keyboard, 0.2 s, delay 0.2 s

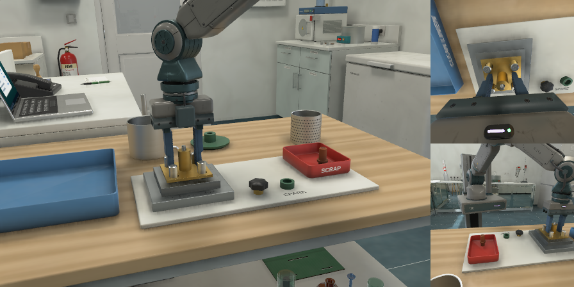R -67 263 703, 0 100 -1, 96 0 27, 42. Base. Camera 333, -1 31 95, 100 3 0

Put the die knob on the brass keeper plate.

> r18
